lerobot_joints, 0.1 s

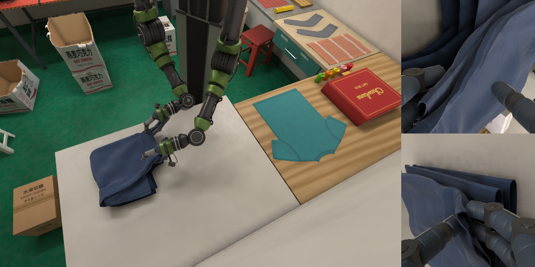R joints -65 9 50 -87 -94 -54, 429 13 57, 69 -34 -65, -52 39 -76, 0, tips 0 -9 146, 12 6 147, -12 6 148. L joints 7 -3 70 103 -51 70, 546 112 71, 48 -53 -70, 56 -42 71, 45, tips 0 32 146, 12 -30 147, -12 -31 147. Torso joints 758. Base. Camera 733 429 865, -46 -20 -87, -48 87 5
{"right_j1.pos": -64.9, "right_j2.pos": 9.1, "right_j3.pos": 49.9, "right_j4.pos": -86.9, "right_j5.pos": -94.4, "right_j6.pos": -53.5, "right_grip.pos": 0, "right_thumb_x.pos": 0.0, "right_thumb_y.pos": -9.4, "right_thumb_z.pos": 145.9, "right_index_x.pos": 11.5, "right_index_y.pos": 6.3, "right_index_z.pos": 147.3, "right_middle_x.pos": -11.5, "right_middle_y.pos": 6.4, "right_middle_z.pos": 147.6, "left_j1.pos": 7.0, "left_j2.pos": -3.0, "left_j3.pos": 70.4, "left_j4.pos": 103.1, "left_j5.pos": -51.3, "left_j6.pos": 69.9, "left_grip.pos": 36, "left_thumb_x.pos": 0.0, "left_thumb_y.pos": 31.5, "left_thumb_z.pos": 145.7, "left_index_x.pos": 11.5, "left_index_y.pos": -30.3, "left_index_z.pos": 146.7, "left_middle_x.pos": -11.5, "left_middle_y.pos": -30.8, "left_middle_z.pos": 147.0, "t1.pos": 758.5, "forward.pos": 0.0, "left.pos": 0.0, "turn_left.pos": 0.0}

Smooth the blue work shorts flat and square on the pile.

{"right_j1.pos": -65.1, "right_j2.pos": 8.9, "right_j3.pos": 50.4, "right_j4.pos": -85.8, "right_j5.pos": -94.1, "right_j6.pos": -53.7, "right_grip.pos": 0, "right_thumb_x.pos": 0.0, "right_thumb_y.pos": 22.9, "right_thumb_z.pos": 124.8, "right_index_x.pos": 11.5, "right_index_y.pos": -19.2, "right_index_z.pos": 132.1, "right_middle_x.pos": -11.5, "right_middle_y.pos": -20.3, "right_middle_z.pos": 132.1, "left_j1.pos": 7.0, "left_j2.pos": -3.0, "left_j3.pos": 70.4, "left_j4.pos": 103.1, "left_j5.pos": -51.3, "left_j6.pos": 69.9, "left_grip.pos": 36, "left_thumb_x.pos": 0.0, "left_thumb_y.pos": 31.7, "left_thumb_z.pos": 145.7, "left_index_x.pos": 11.5, "left_index_y.pos": -30.5, "left_index_z.pos": 146.7, "left_middle_x.pos": -11.5, "left_middle_y.pos": -30.7, "left_middle_z.pos": 147.0, "t1.pos": 758.5, "forward.pos": 0.1, "left.pos": -0.1, "turn_left.pos": 0.0}
